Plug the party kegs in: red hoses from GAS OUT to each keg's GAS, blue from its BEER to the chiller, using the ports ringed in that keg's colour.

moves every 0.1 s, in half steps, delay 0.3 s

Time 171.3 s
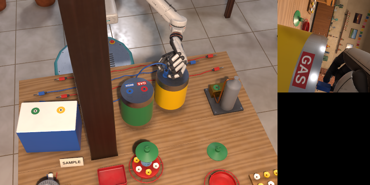C553 R536830525433538436565488425016t521540655i525592656m509562597r486561584l468559576e479768651

R499498503r500500502
Rr500500502l501500502
Rr500499501l501499501
hold
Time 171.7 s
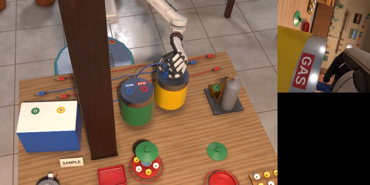C553 R537830526433538436565488425014t524542654i525592656m509562605r486558592l469556582e479768651

R499486503t501501500i500499500
R499468503t501504499i500496499m500500498r500500497l500501498
R499454503t500504500i500496500m500500501r500501500l500501500
R498456501t500504500i500496500m500500501r500500501l500500501
R500468500t500497501i501496501
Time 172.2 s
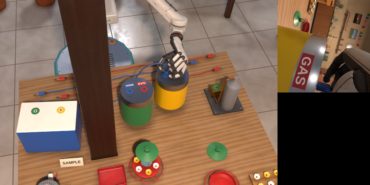C553 R537829526433538436565488425014t524542654i525592656m509562605r486557594l470555585e479768651

Ri500496500
Ri500495500
Rt500499500i500495500
Ri501495500
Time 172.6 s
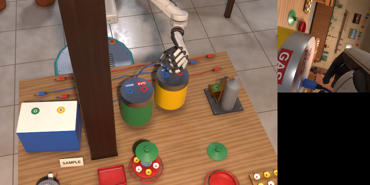C553 R537821526433538436565488425008t524545654i525587656m509562605r486557594l469555585e478766652

R499500503t501509498i501496498m500500499r500500499l501500499
R499504503t501518494i502488493m500500496r500500496l501501496
R496508501t500505500i500499500m499500500r500501500l501500500
R494512502t499501502r500500501l500500501
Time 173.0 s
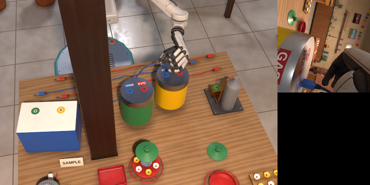C553 R537821526433538436565488425009t524542655i526581657m509562605r486557594l469555585e478766652

R494520502t501504499i501496499m500500501r500501500l500500501
R496526499t502516492i503484491m500500496r500500496l500500497
R496528499t503520490i504480489l501501496
R494536500m500500495r500500496l501501496
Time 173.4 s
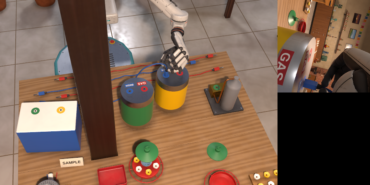C553 R537822526433538436565488425000t524551654i526578656m509562604r486557593l470556584e478766652

R488538502t504517493i503483491m500500496r500500496l501501496
R488536502t504515494i503484492m500500496r500501496
R490536501t504513494i503485492m500500496r500501496l500501497
R490532501t506512495i503485492m500500496r500501496l500501497
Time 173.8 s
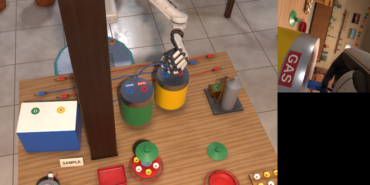C553 R537825526434538436565486425000t522553653i526577655m509562600r486557589l470557580e479767651

R489534499t505511496i502485493m500500496r499501496l500501497
R489524497t505509497i502487494m500500498r499500499l500500499
R491508497t503501500i498497498m500500504r500499503l501498503
R490496495501502504500t502492502i496509500m500500509r500499506l501497505
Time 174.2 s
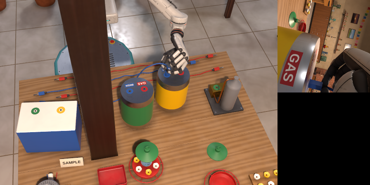C553 R538825526434539435565486425000t521554652i527579656m509562595r486558584l470558576e479767652

R490490495t502488503i498513501m500500509l501498507
R491488497t502488504i498513502m500500503r500500503
Rt500494501i499506501m500500503r500500503l500501504
Rt500499500i499501500m500500504r500500503l500500503
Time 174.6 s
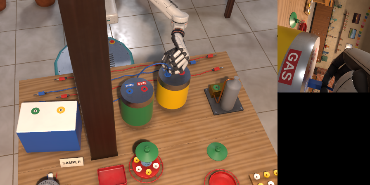C553 R538825526433539436564487425000t523552652i526580655m509561597r486557586l470556578e479767652

Rr500500503
Rr500500503
R505496509t499498500i499502500
R515494520
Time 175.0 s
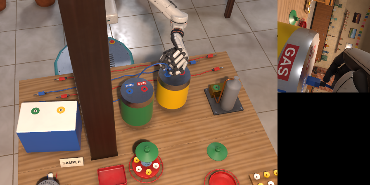C553 R537824526433538436564487425015t525541655i525592657m509561604r486557591l470556584e478767651

R521492531i500502500
R515494539503502501500t500499500
R500498546503504501500
R482502548504506501500
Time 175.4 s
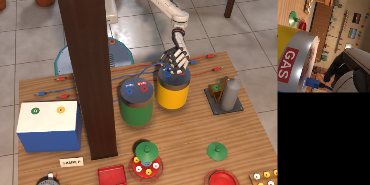C553 R539823528433538436564487425017t524540655i524594657m509562606r486557593l470555585e479767652

R462504546507508502500
R440508541509510501500
R419512537508512499500
R404514529508514499500
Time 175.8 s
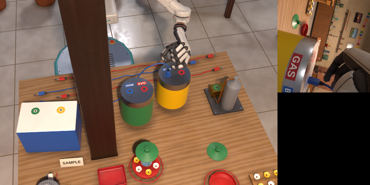C553 R540823537431539438563489423018t524539655i524595657m509562606r486557593l470555585e479763657

R397518521510516499500
R395520513510516497500
R393520507509516495500
R389522502508518493500
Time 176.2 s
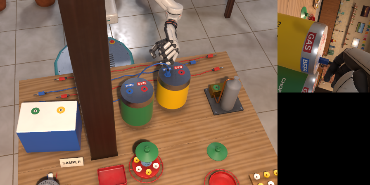C553 R523826545427542446557494418018t524539655i524595657m509562606r486557593l470555585e472754661

R389524494508518493500
R391526489508518493500
R389528488506518494500
R388532486506518492500
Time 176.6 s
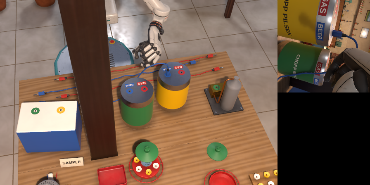C553 R500832547423548457548497412018t524539655i524595657m509562606r486557593l470555585e462746662

R387536482506518492500
R384538479504518494500
R382542479505518496500
R382544479504518494500
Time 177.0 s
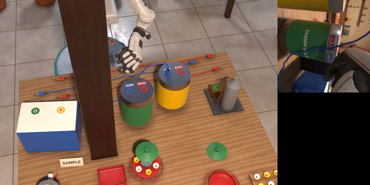C553 R476839545421554470535500407018t524539655i524595657m509562606r486557593l470555585e454743659

R382544479503516495500
R382542479503516497500
R382542479503516497500
R384542481501516496500
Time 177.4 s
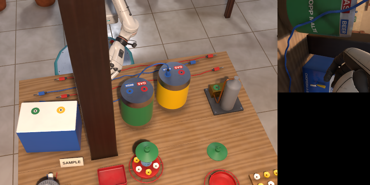C553 R450849540421559484522503402018t524539655i524595657m509562606r486557593l470555585e447744653

R382540479499516496500
R382536479499516496500
R381532478499514496500
R383528477496514495500
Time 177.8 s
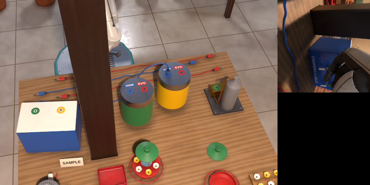C553 R424859536421561496509505401018t524539655i524595657m509562606r486557593l470555585e440747646

R387528476494514496500
R396528477495514497500
R407530480495512497500
R425532484493508498500
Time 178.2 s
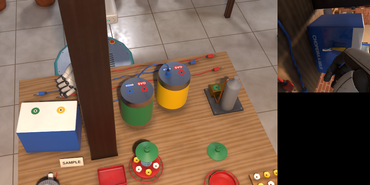C553 R398867531424564506497505400018t524539655i524595657m509562606r486557593l470555585e431752638

R444536489494506500500
R463538491496504501500
R479536494496502501500
R491534499
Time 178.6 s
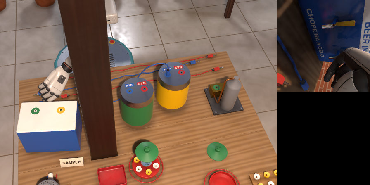C553 R378874527426567511487502401018t524539655i524595657m509562606r486557593l470555585e423758631

R498524501
R500510500
hold
hold
